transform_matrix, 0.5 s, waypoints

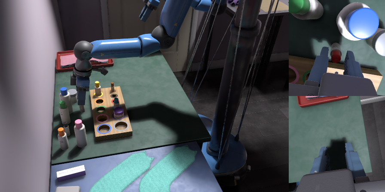R 415 -64 1006, 40 29 -87, 59 -81 0, 30. L 440 542 864, 14 11 -98, 59 -81 0, 30. Base. Camera -150 1286 1565, 30 -74 -60, -92 -38 1
right matrix: 0.703 0.588 0.400 0.415 0.511 -0.809 0.290 -0.064 0.495 0.001 -0.869 1.006; gripper: 0.030
left matrix: 0.794 0.591 0.141 0.440 0.581 -0.807 0.107 0.542 0.177 -0.003 -0.984 0.864; gripper: 0.030
base: 0.000 0.000 0.000

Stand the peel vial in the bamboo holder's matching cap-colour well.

right matrix: 0.703 0.588 0.401 0.415 0.511 -0.809 0.290 -0.064 0.495 0.001 -0.869 1.006
left matrix: 0.794 0.591 0.144 0.440 0.583 -0.806 0.099 0.541 0.174 0.005 -0.985 0.862; gripper: 0.027
